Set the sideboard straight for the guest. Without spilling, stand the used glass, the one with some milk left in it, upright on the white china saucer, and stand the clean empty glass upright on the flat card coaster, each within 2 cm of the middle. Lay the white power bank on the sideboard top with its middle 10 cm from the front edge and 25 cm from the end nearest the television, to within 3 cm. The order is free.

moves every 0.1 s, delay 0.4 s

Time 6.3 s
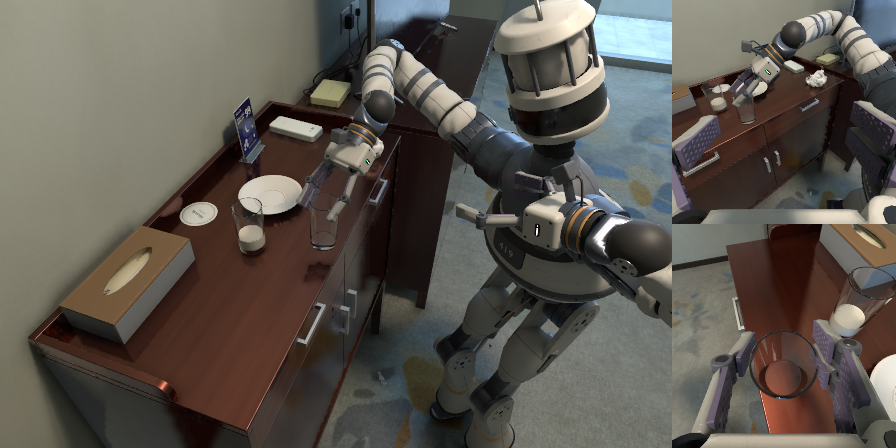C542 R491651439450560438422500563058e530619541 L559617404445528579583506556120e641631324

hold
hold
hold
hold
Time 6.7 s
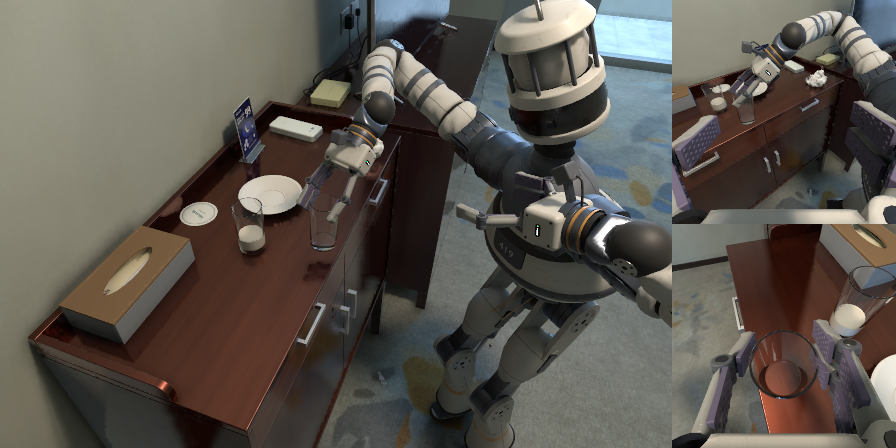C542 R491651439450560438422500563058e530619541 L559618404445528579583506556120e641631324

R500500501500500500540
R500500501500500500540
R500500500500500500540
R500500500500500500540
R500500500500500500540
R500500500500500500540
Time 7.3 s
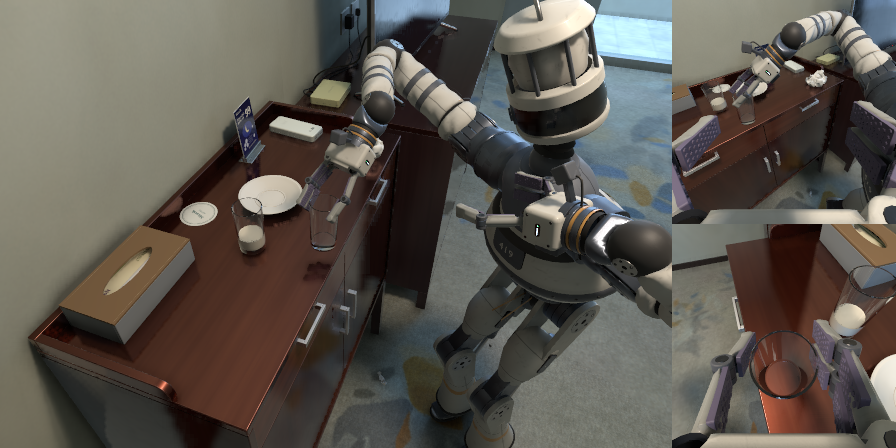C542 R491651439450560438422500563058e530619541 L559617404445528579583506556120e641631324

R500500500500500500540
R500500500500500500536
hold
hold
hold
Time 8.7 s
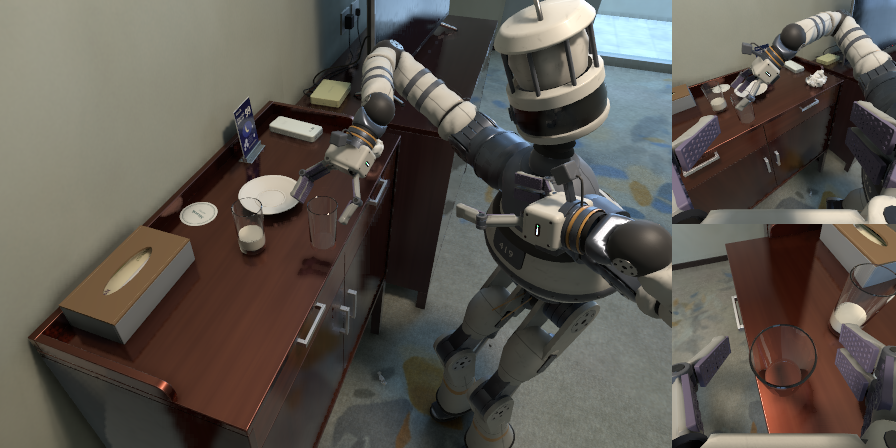C542 R491654438450560438422500563104e529620541 L559617404445528579583506556120e641631324

R500508500
hold
hold
R500500500500500500460
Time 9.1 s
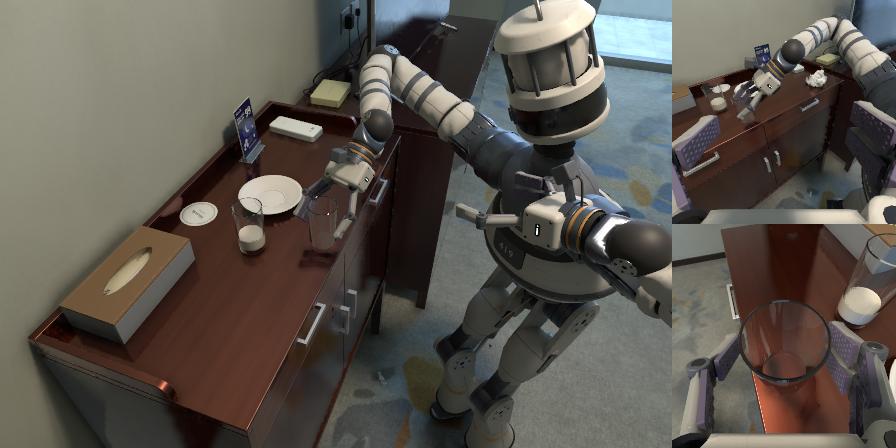C542 R491662438450560438422500563085e528622541 L559617404445528579583506556120e641631324

R500500500500500500460
R500500500500500500460
hold
R500500500500500500460
R500500500500500500490
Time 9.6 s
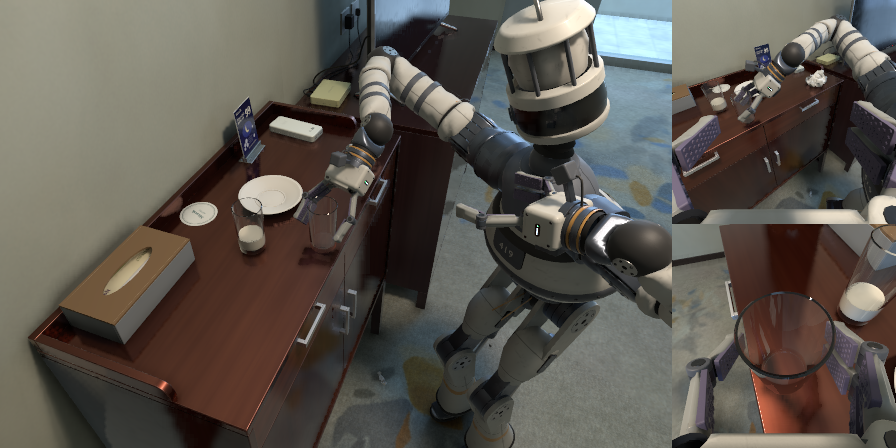C542 R491663438450560438422500563085e528623541 L559617404445528579583506556120e641631324

R500500500500500501490
R500500500500500501490
R500500500500500500500
hold
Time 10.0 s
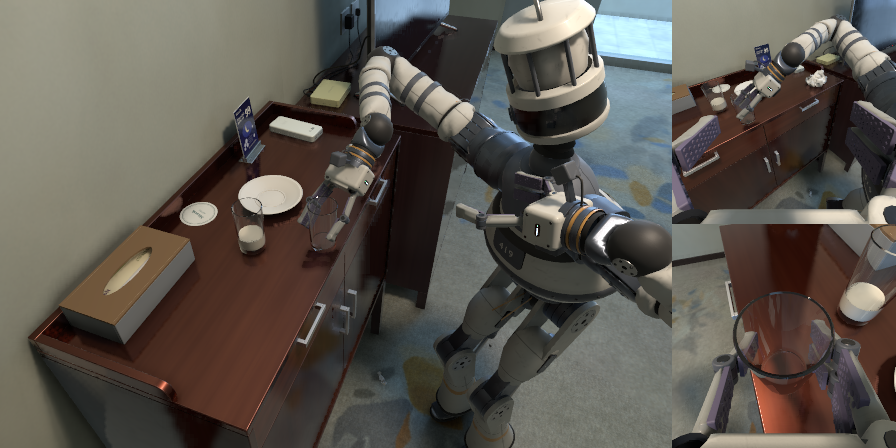C542 R491663438450560438422500563056e528623541 L559617404445528579583506556120e641631324

hold
hold
hold
R499494500
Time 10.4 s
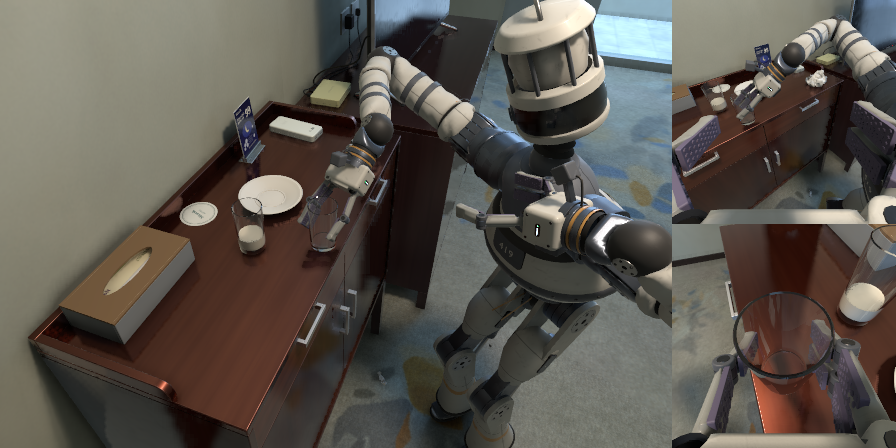C542 R491663438450560438422500563056e528623541 L559618404445528579583506556120e641631324

R499486500500501500500
R497475501500503500500
R495471502500506500500
R494474502500506500500
R495482502500506501500
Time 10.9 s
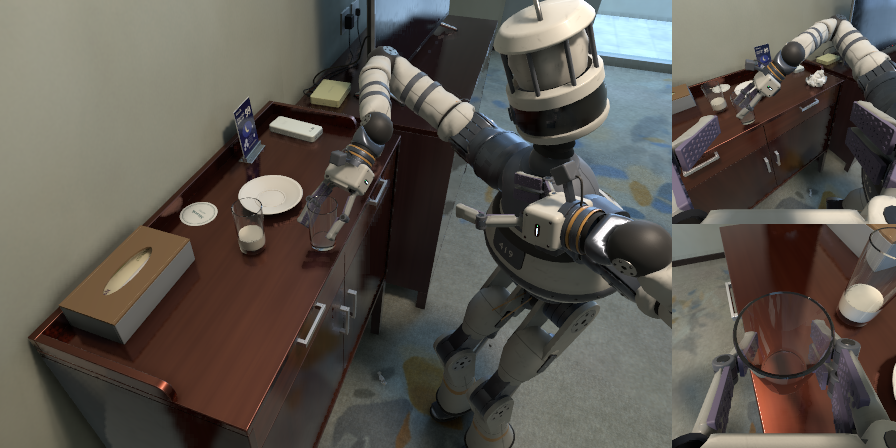C542 R491661438450560438422500563056e528622541 L559617404445528579583506556120e641631324

R497491501
hold
hold
hold
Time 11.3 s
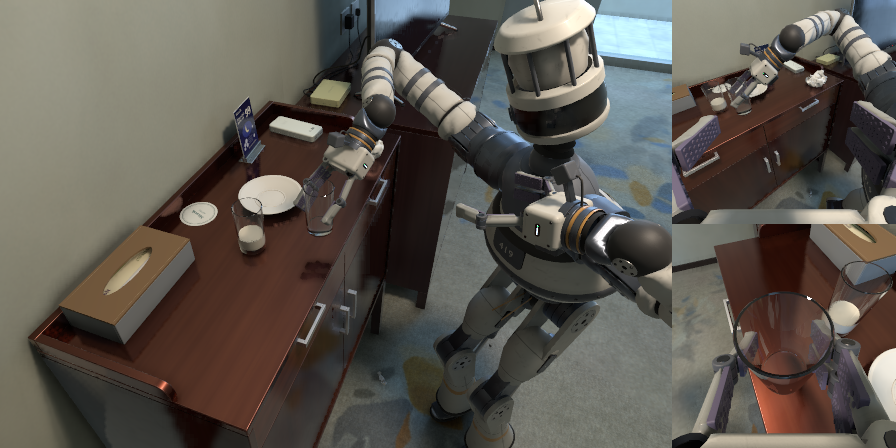C542 R489651439445560442427500569056e529617539 L559617404445528579583506556120e641631324

R492498506500503500500
R482496513500506500500
R469493520500510500500
R460491526500514500500
R455490530500516500500
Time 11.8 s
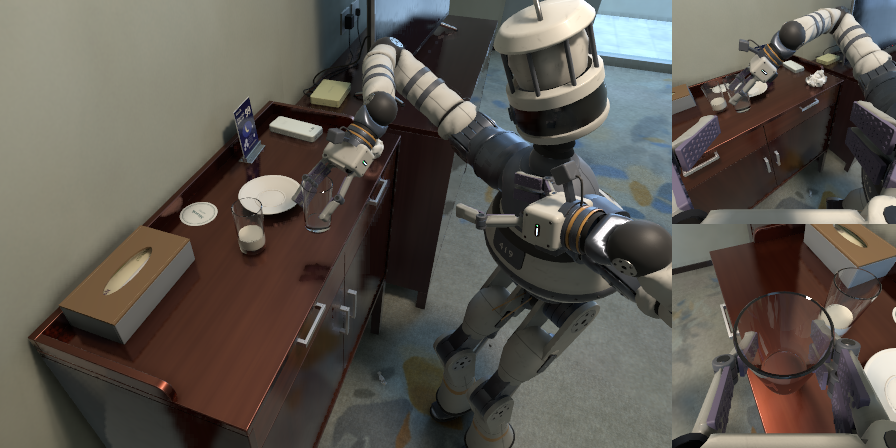C542 R489650439444560443428500570056e529617539 L559617404445528579583506556120e641631324

R452490531500517500500
R451492529500517501500
R449494526500516501500e490500489
R448497522500516501500
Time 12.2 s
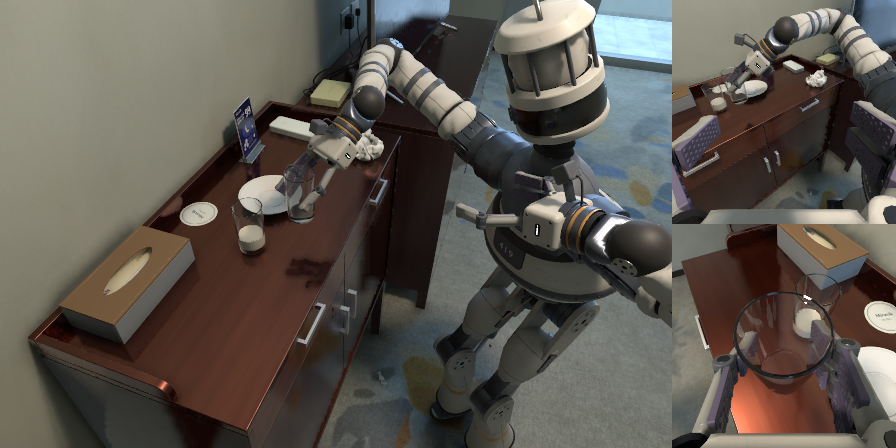C542 R475647447437560452440500580056e529618540 L559617404445528579583506556120e641631324

R446500519500515501500
R445503514501514501500
R445506510501514501500
R447509507500513502500
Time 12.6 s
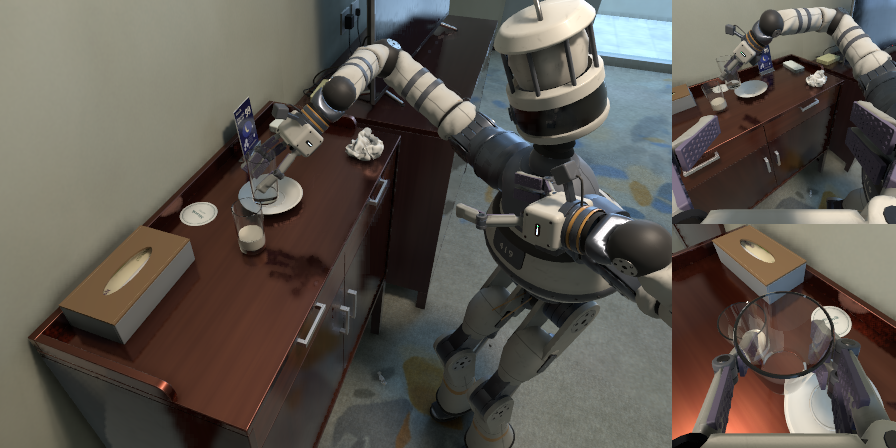C542 R454644458428561467459501591056e526617536 L559617404445528579583506556120e641631324

R451512505500513502500e478511466
R464514504500510502500e483512474
R477514502500508501500
R490508501
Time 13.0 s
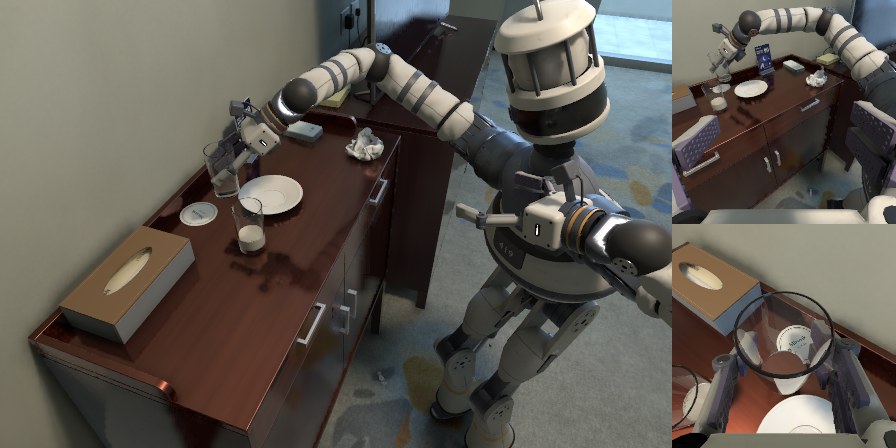C542 R432646463423561482477500597056e519616523 L559617404445528579583506556120e641631324

R497503499
R500500499500500501500
hold
hold
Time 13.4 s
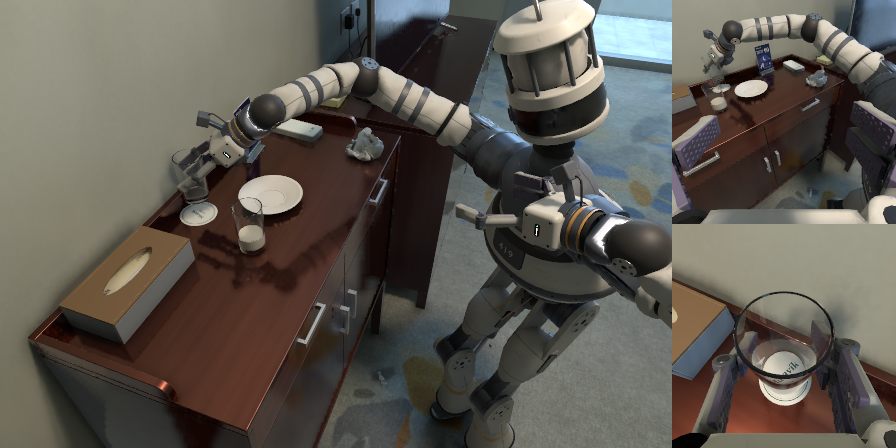C542 R418652464421561492490500600056e514620514 L559617404445528579583506556120e641631324

R500508500
R500517500
R500523500
R500522500
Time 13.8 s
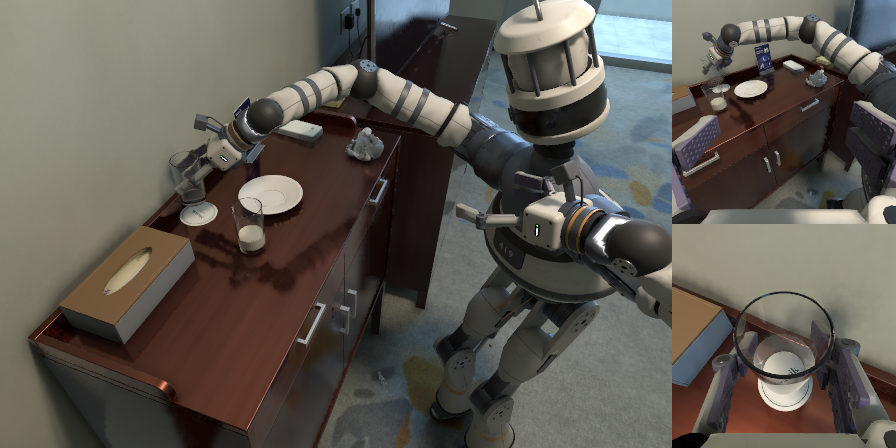C542 R418652464420560492490500600056e514620514 L559617404445528579583506556120e641631324

R501516500
R501511500
R500505500
hold
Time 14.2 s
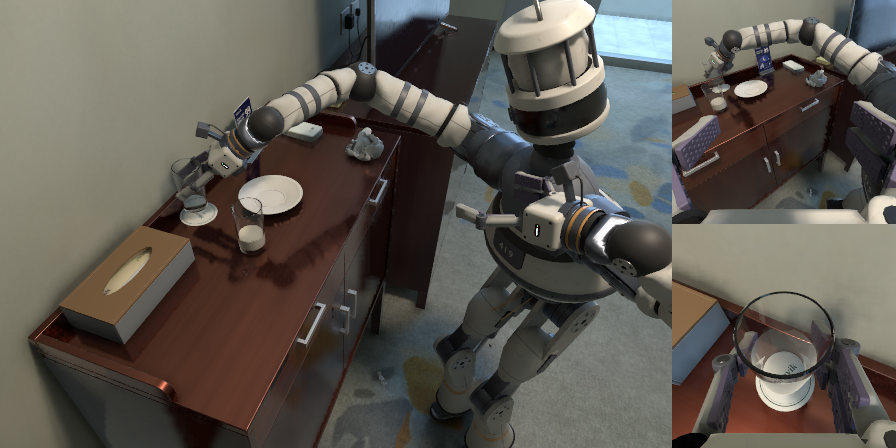C542 R418659464420560492490500600056e513623515 L559618404445528579583506556120e641631324

hold
R500501500500500500540
R500501500500500500540
R500501500500500500540
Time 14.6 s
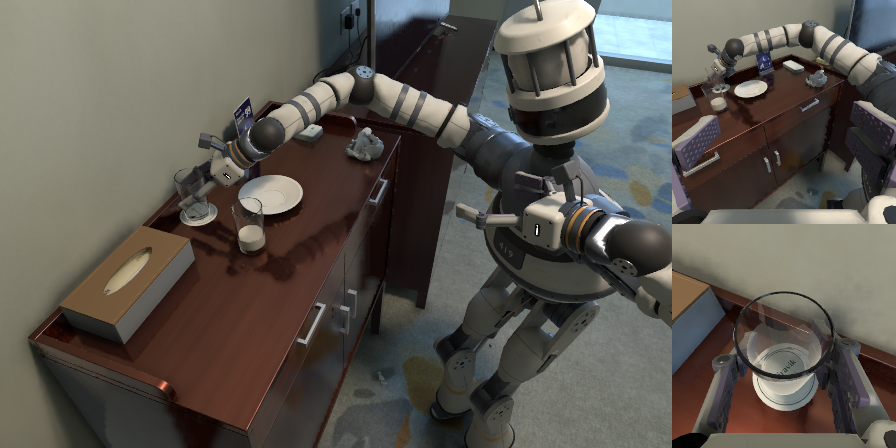C542 R418663464420560492490500600056e512624515 L559617404445528579583506556120e641631324

R500501500500500500540
R500501500500500500540
R500499500500500500535
hold
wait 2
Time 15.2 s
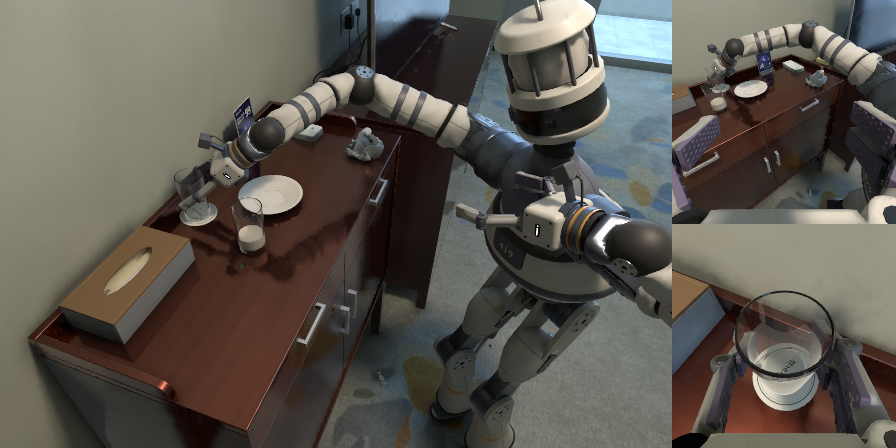C542 R418663464421560492490500600076e512624515 L559618404445528579583506556120e641631324

hold
hold
hold
R504497500500499500500
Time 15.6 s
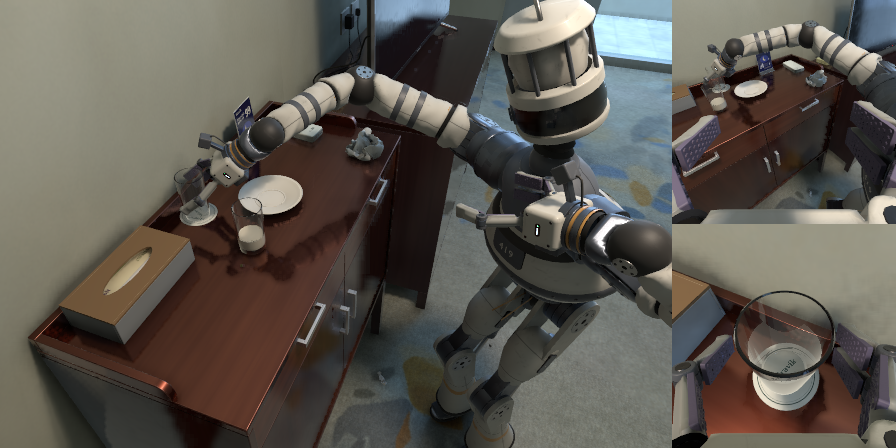C542 R418663464421560492490500600100e512624515 L559617404445528579583506556120e641631324

R508493500500497500500
R517484501500494501500
R526477501500491501500
R535470500500488500500
R540467499500485500500
R543466496500483500500
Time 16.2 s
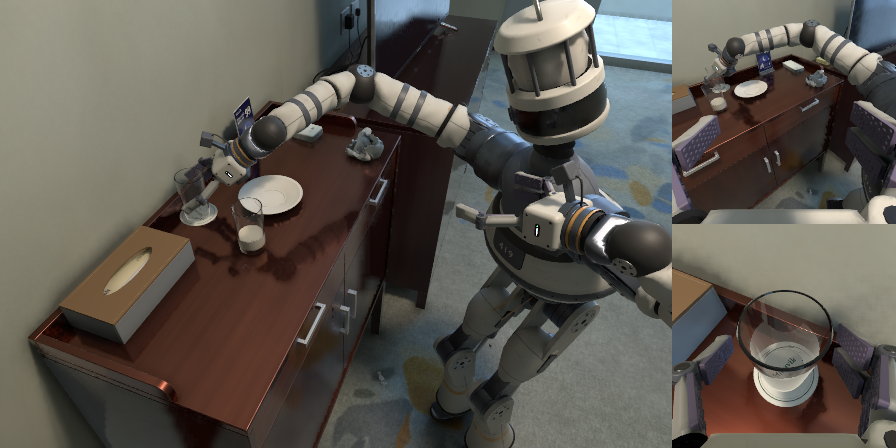C542 R420661464421560490488500599100e514623519 L559617404445528579583506555120e641631324

R544470493500482500500
R543478485500480500500
R541489477500479500500e512502515
R541499470499478500500e508504511
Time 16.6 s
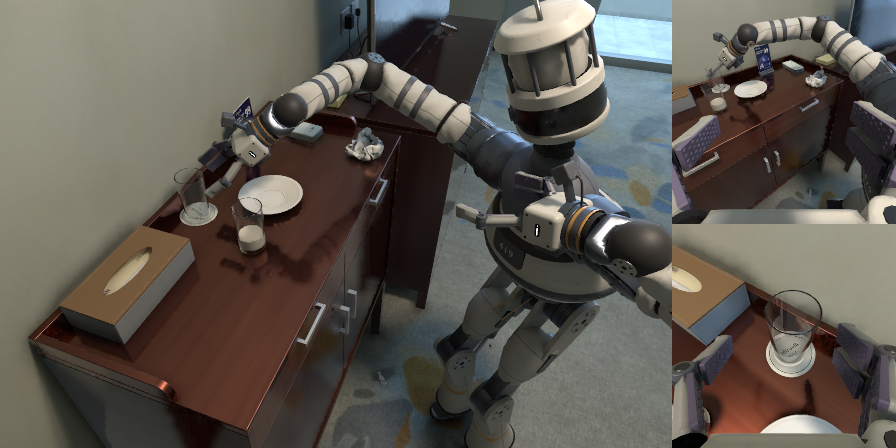C542 R435649464422558476470500595100e522621533 L559617404445528579583506555120e641631324

R539506468499478500500e504506507
R530508472499482500500e501504503
R520508478499487499500
R510504487500493499500
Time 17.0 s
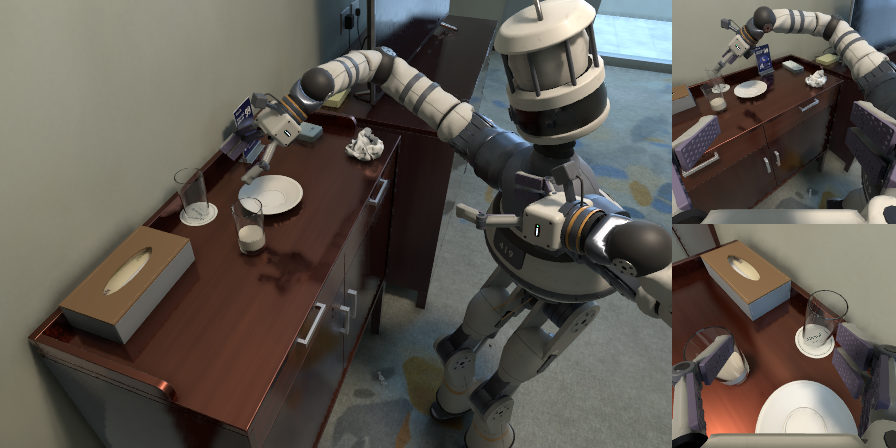C542 R452641458431557456446499584100e527623540 L559618404445528579583506555120e641631324

R504503495500497499500
hold
hold
hold
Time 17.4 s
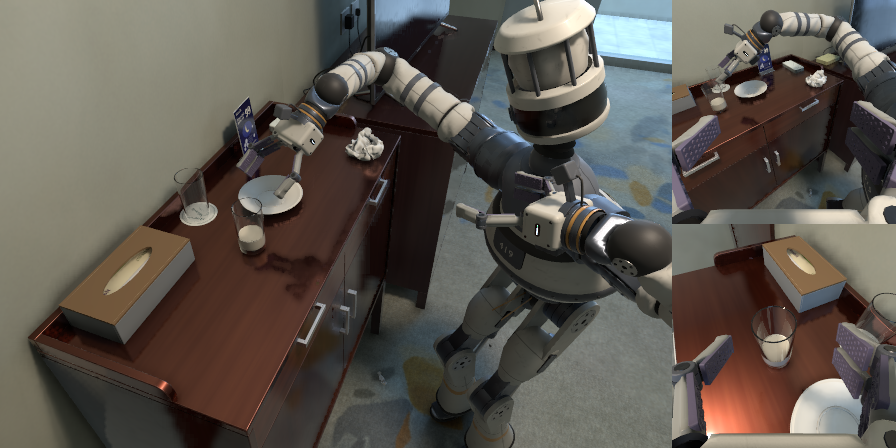C542 R464644448442557441429500570100e527623541 L559617404445528579583506556120e641631324

R497508497500500500496
R493517493500500500493
R488528488
R485534485
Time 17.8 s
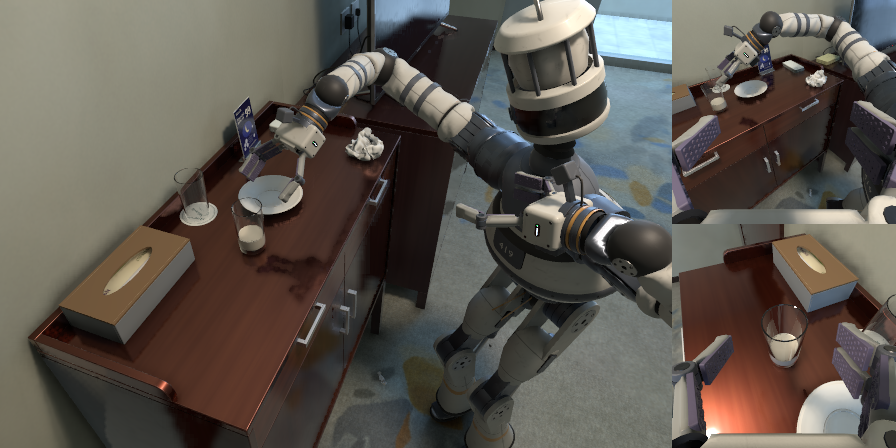C542 R464644447443557441428500569100e527624541 L559617404445528579583506556120e641631324

R483533483
R483527483500500501491
R487518486
R491511490
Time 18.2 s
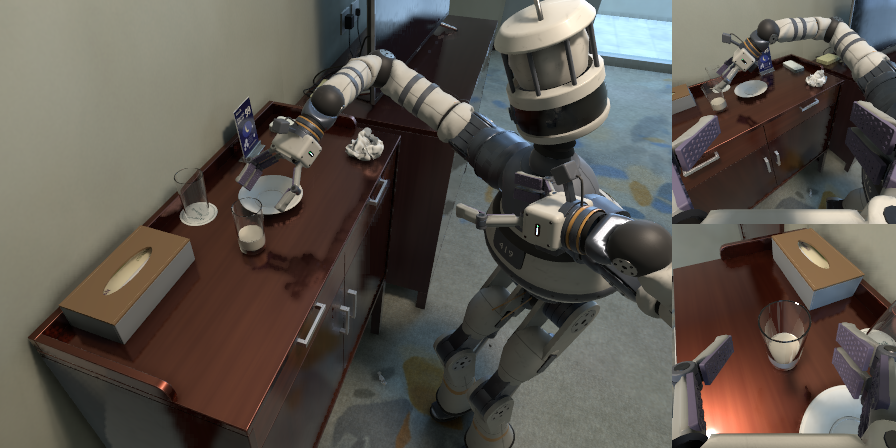C542 R461652444444558441428500569098e523625537 L559617404445528579583506556120e641631324

R495505495
hold
hold
R500500500499500500460
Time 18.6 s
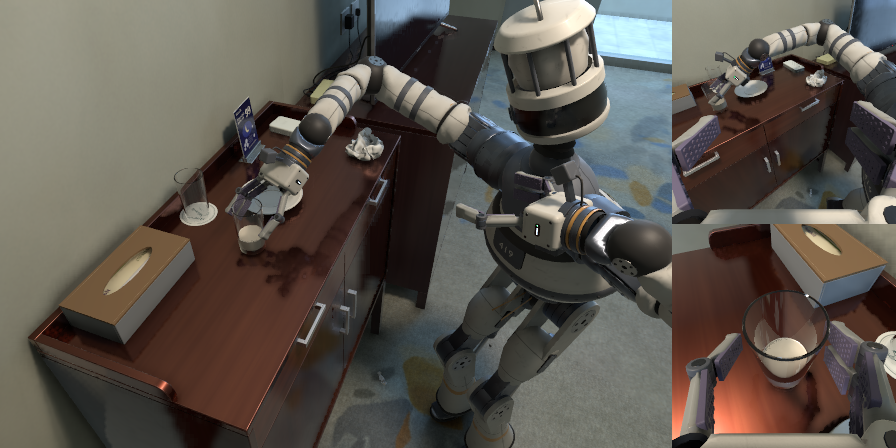C542 R455662437443557441428500569085e519626531 L559617404445528579583506556120e641631324

R500500500500500500460
R500500500500500500460
hold
R500500500500500500460
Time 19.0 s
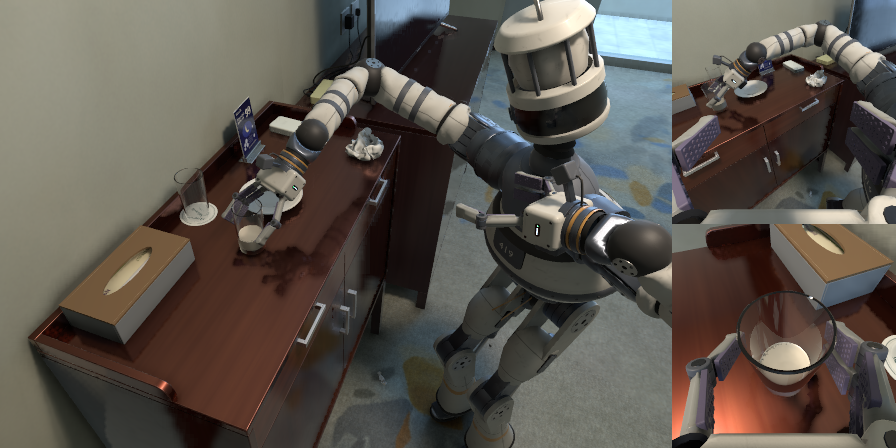C542 R454663437443557440428500569085e518626530 L559617404445528579583506556120e641631324

R500500500500500500460
R500500500500500500490
R500500500500500500490
R500500500500500500490
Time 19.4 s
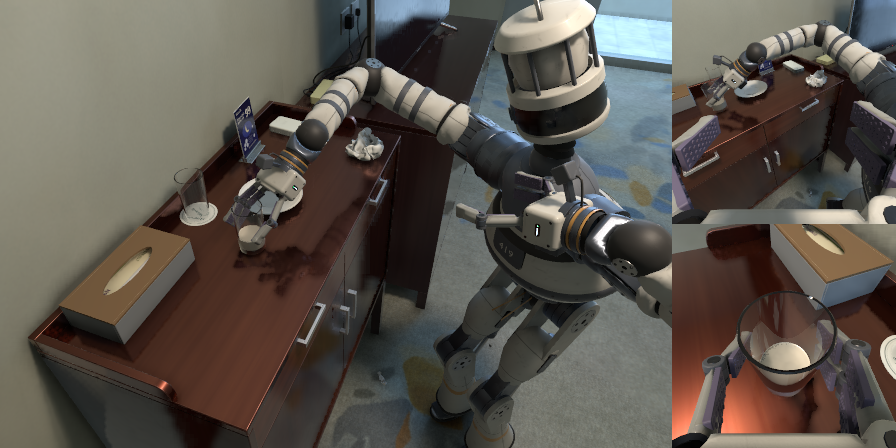C542 R454663437443557440428500569056e518626530 L559617404445528579583506556120e641631324

hold
hold
hold
hold
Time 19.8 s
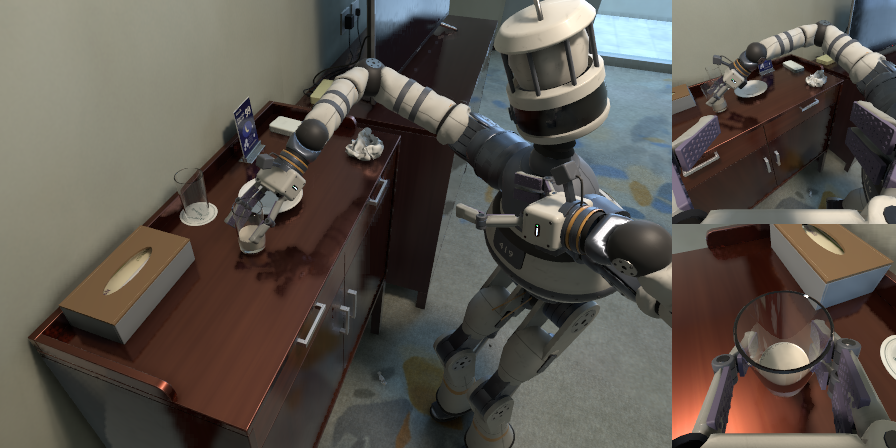C542 R454663437443557440428500569057e518626530 L559617404445528579583506556120e641631324

R500493500
R500486501
R500476503500501500500
R501472504
R501474505500501500500
R501481505500501500500
R500489504
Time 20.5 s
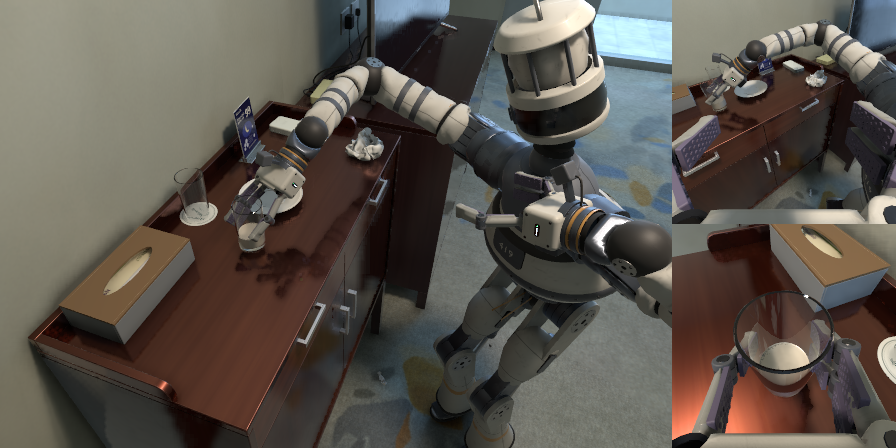C542 R454660437443557441428500569057e519624530 L559617404445528579583506556120e641631324

hold
hold
hold
R502500508500501500500
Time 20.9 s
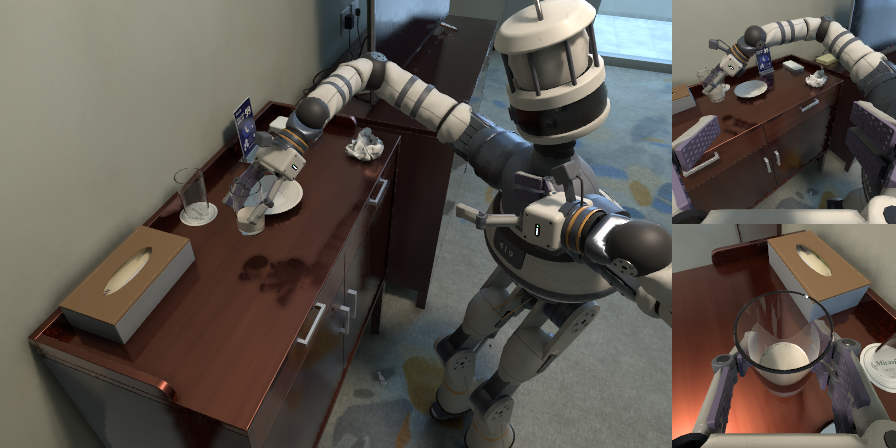C542 R454650439443557441429500570057e521622531 L559617404445528579583506556120e641631324

R503499518500502500500
R505499531500503500500
R507500539500504500500
R508500546500505500500
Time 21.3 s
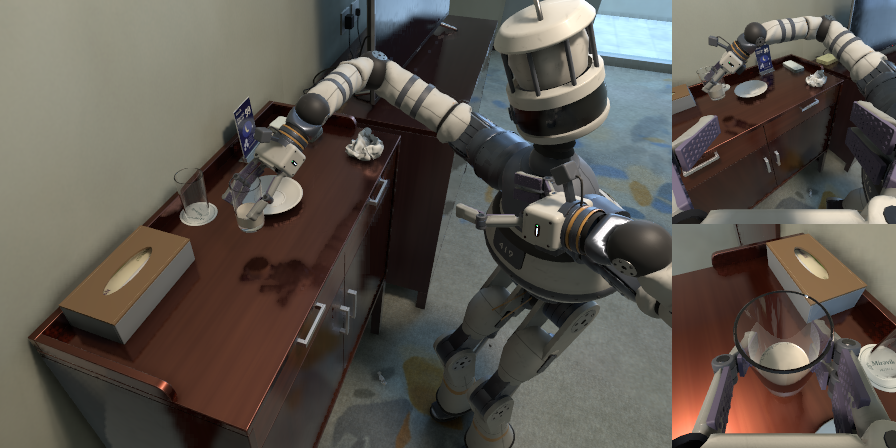C542 R454650439442557442429500570057e521622532 L559617404445528579583506556120e641631324

R508500548500505500500
R507500548501506499500
R507501545501506499500
R505502535500505500500
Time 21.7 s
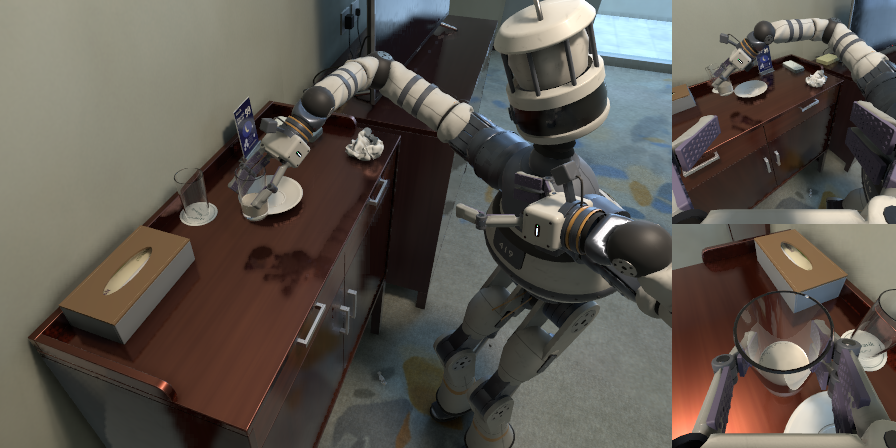C542 R456650452439556444433500574057e528628543 L559617404445528579583506555120e641631324

R504503524500503500500
R501502513
hold
hold
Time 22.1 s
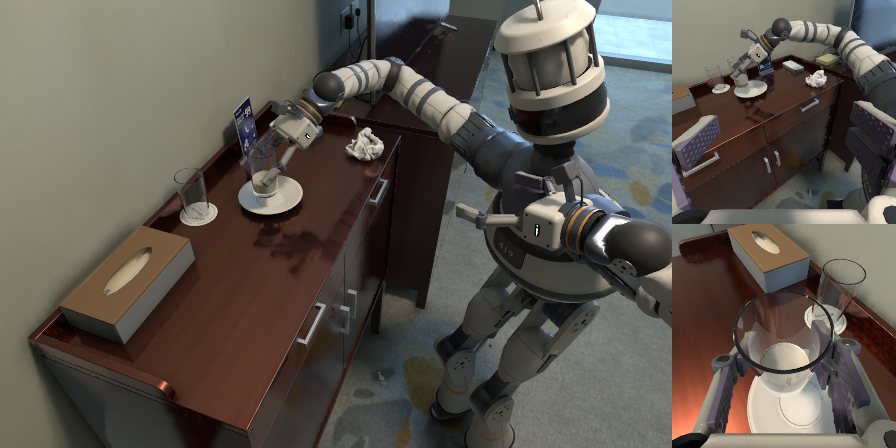C542 R459650471435557449439500579057e536636553 L559617404445528579583506555120e641631324

R501500500500501500500
R501500500
hold
hold
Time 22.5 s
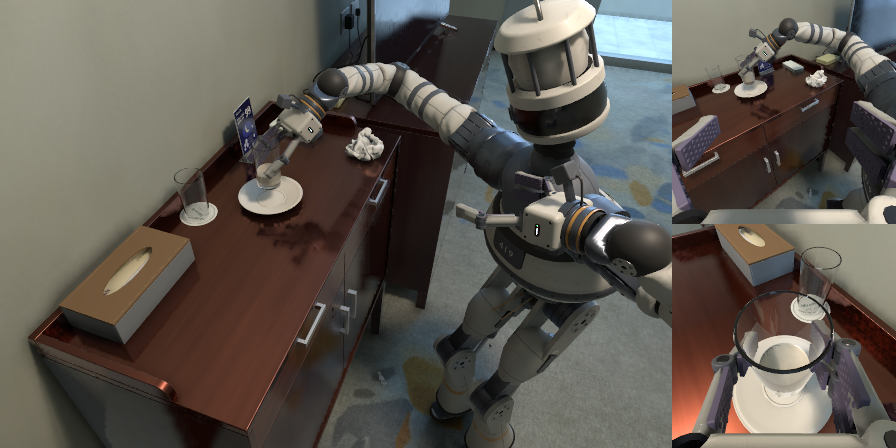C542 R459651476434557451440500580057e538638554 L559617404445528579583506556120e641631324

R500508500
R500516500
R500522500
R501521500
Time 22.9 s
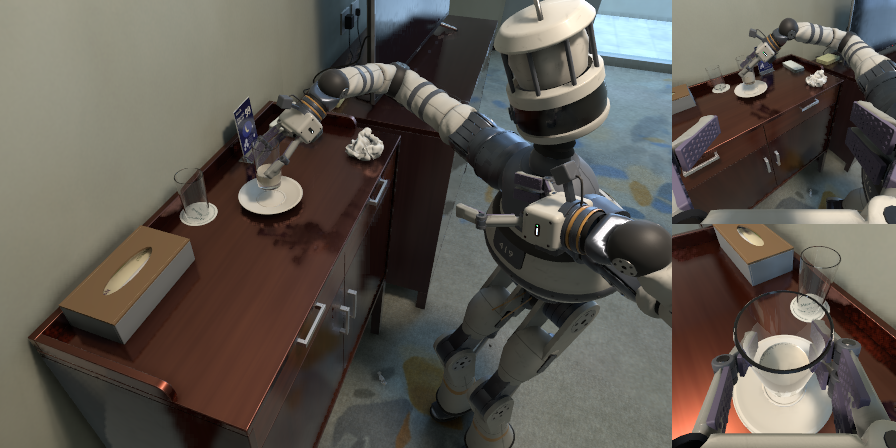C542 R459651476434557451441500580057e538638554 L559617404445528579583506556120e641631324

R501517500
R501510501
R500505501
R500502500
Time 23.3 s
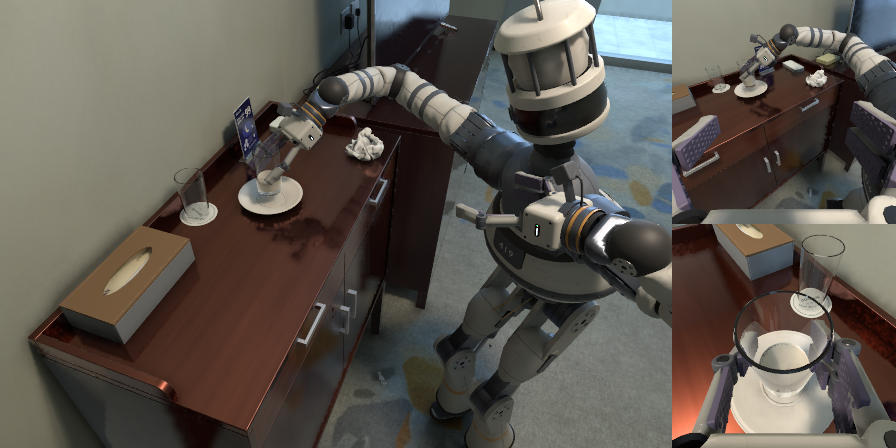C542 R459658476434557451441500581057e539641555 L559617404445528579583506556120e641631324

hold
hold
R500501500500500500540
R500501500500500500540
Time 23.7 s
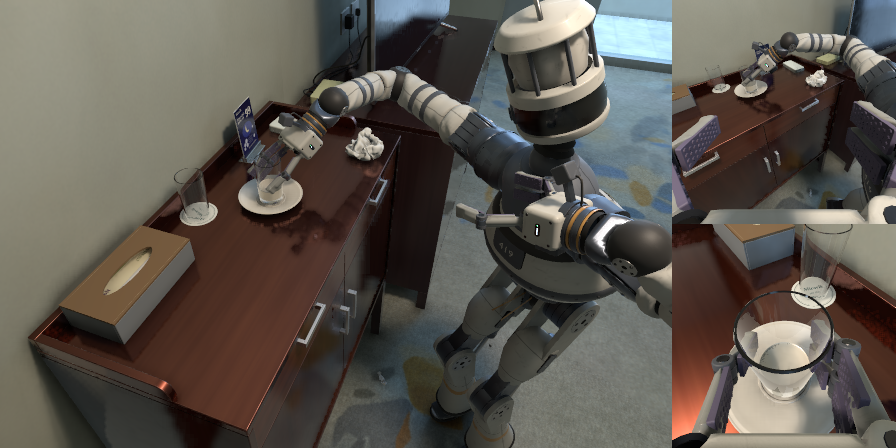C542 R459661476434557451441500580057e539642556 L559617404445528579583506556120e641631324

R500501500500500500540
R500501500501500500540
R500501500501500500540
R500499499500500500529
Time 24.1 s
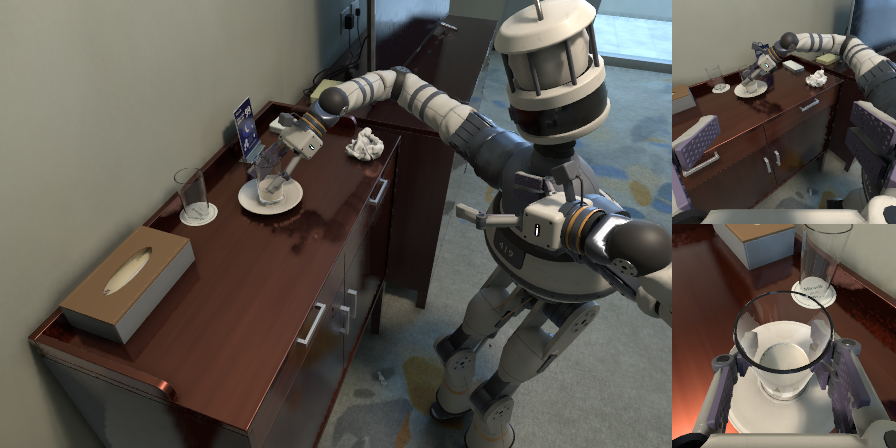C542 R459661476434557451441500580057e539642556 L559618404445528579583506556120e641631324

hold
hold
hold
hold
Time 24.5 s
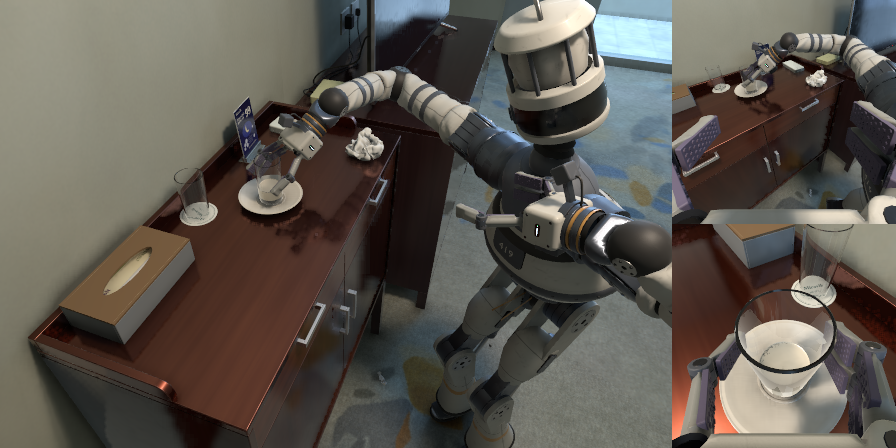C542 R459662476434557451441500580100e539642555 L559618404445528579583506556120e641631324

R506497505500502500500
R512493511500505499500
R521488521501509499500
R527484531502514498500
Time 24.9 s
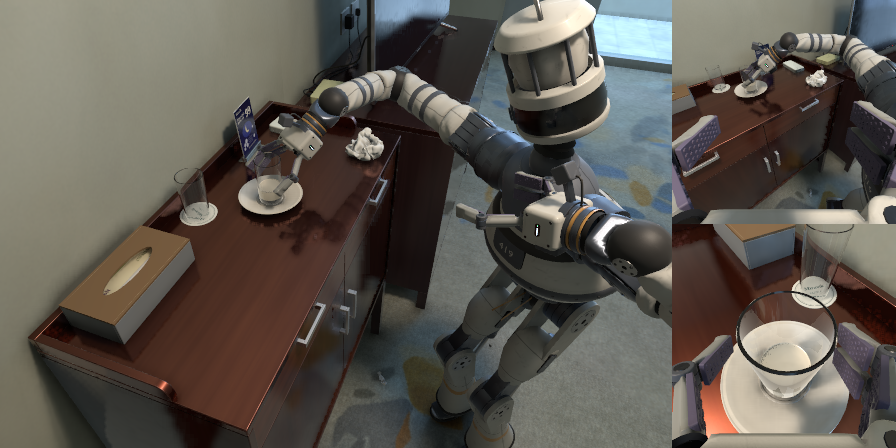C542 R459662476434557451441500580101e539641555 L559617404445528579583506556120e641631324

R528485542502519497500
R523487551501523496500
R516493557501525495500
R510497560501526495500
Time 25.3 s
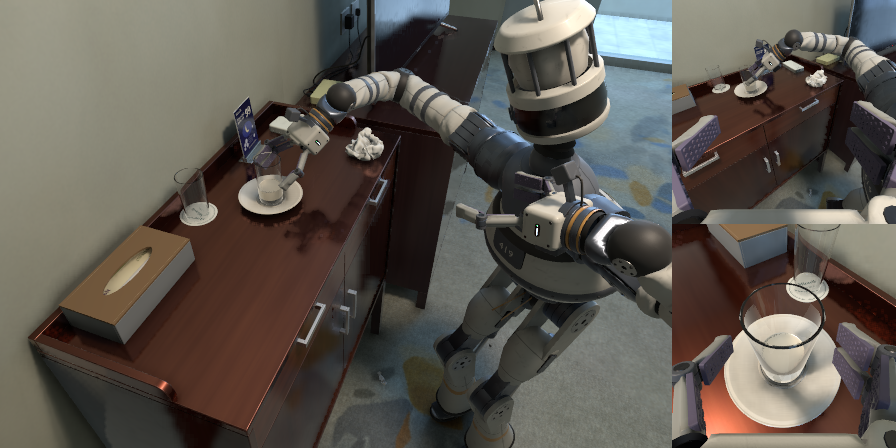C542 R465658482430558458448500585101e545646559 L559617404445528579583506555120e641631324

R507499562501526495500
R507499562501526495500
R507499562501527495500
R507499562501527495500
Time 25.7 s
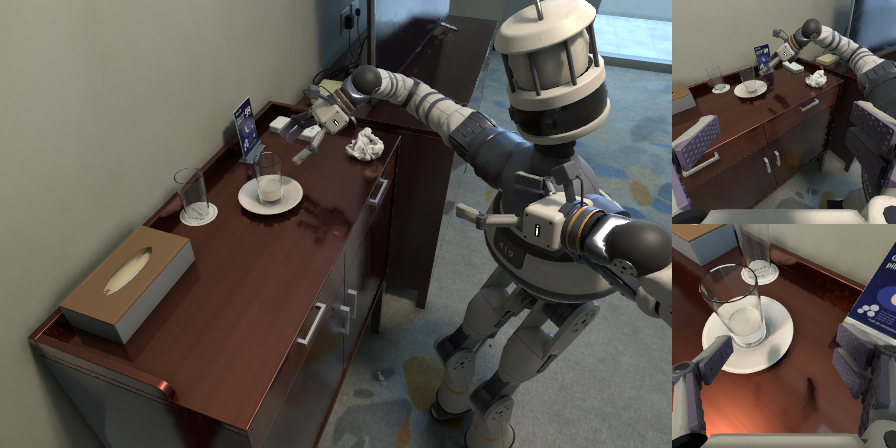C542 R473654503423561481477501597101e551654561 L559617404445528579583506555120e641631324

R507499560500526496500
R508499556500524496500
R507500545500519497500
R505500532500513498500
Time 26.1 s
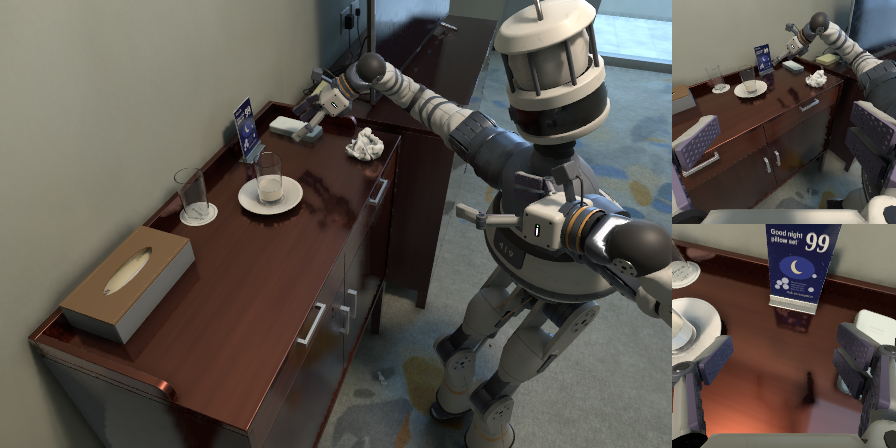C542 R476653528426566509512501599101e554657562 L559617404445528579583506555120e641631324

R503500517
hold
R500500501501501500500
hold
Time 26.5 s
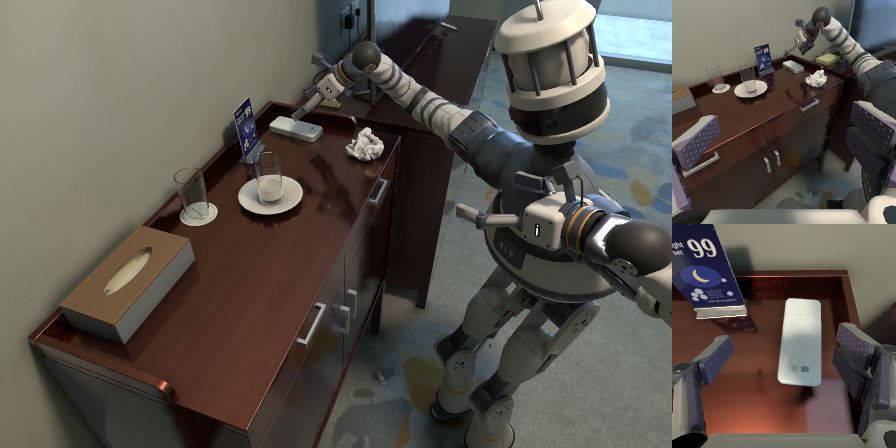C542 R478653548434570528540501592101e556658562 L559617404445528579583506556120e641631324

hold
R496505502500500500495
R491512505500500500491
R485522508
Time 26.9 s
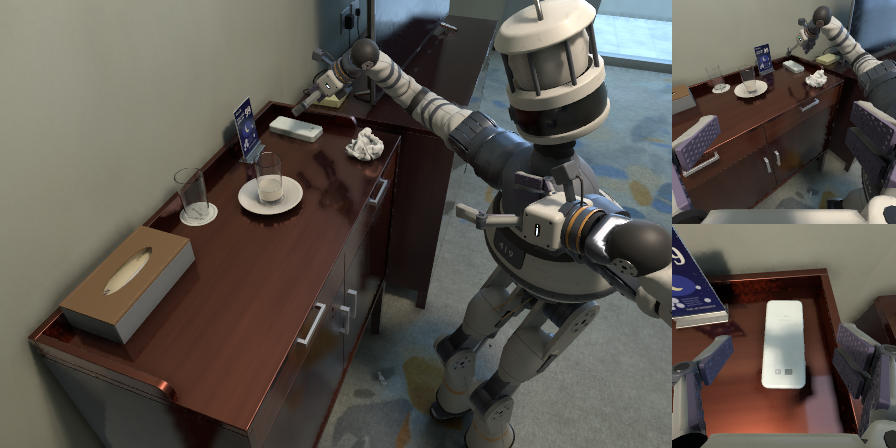C542 R478653551436570531543500590101e556658562 L559617404445528579583506556120e641631324

R482528509500501500487
R486530507
R492527504500500500486
R497521502
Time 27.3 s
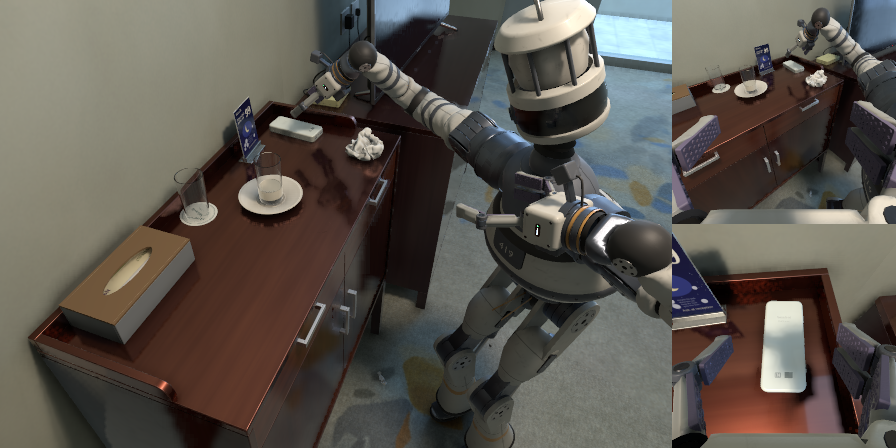C542 R476656552436570531543500590101e557659562 L559617404445528579583506556120e641631324

R499516501
R499508500500500501500
hold
hold
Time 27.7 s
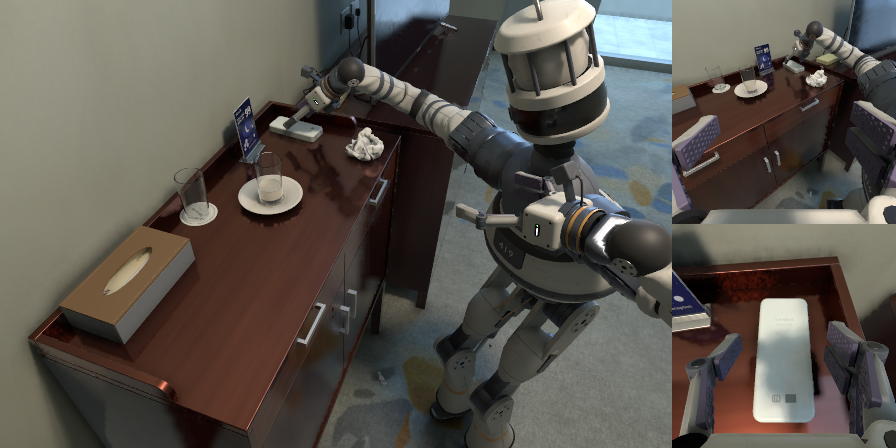C542 R471668554437571531544500590083e559662563 L559617404445528579583506556120e641631324

R500500500500500500460
R500500500500500500460
R500500500500500500460
hold
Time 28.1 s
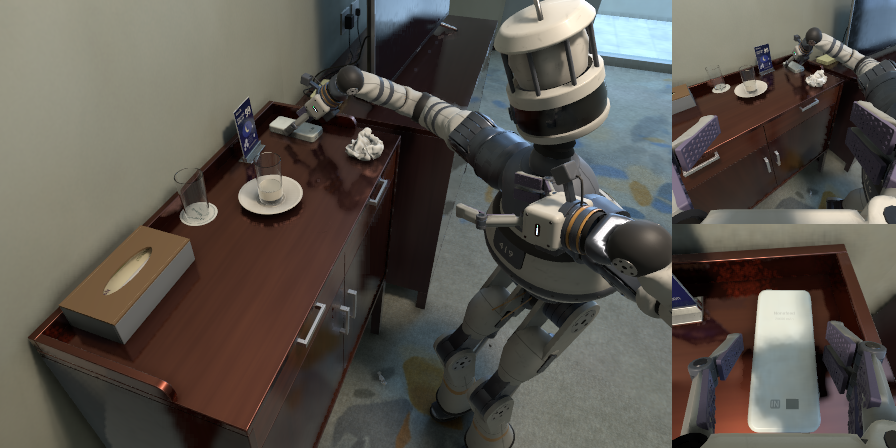C542 R470670555436570531544500590083e560663563 L559617404445528579583506556120e641631324

R500500500500500500460
R500500500500500500490
R500500500500500500490
R500500500500500500490
hold
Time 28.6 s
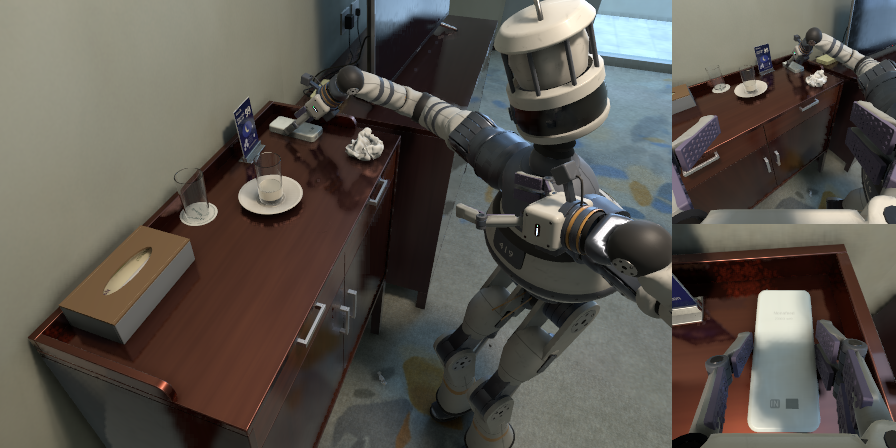C542 R470670555436570531544500590063e560663563 L559617404445528579583506556120e641631324

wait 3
R501490499500501500500
R501480498
R502473495500503500500
R503475493500504500500
R503484494
R501493498
R500498500501501501500
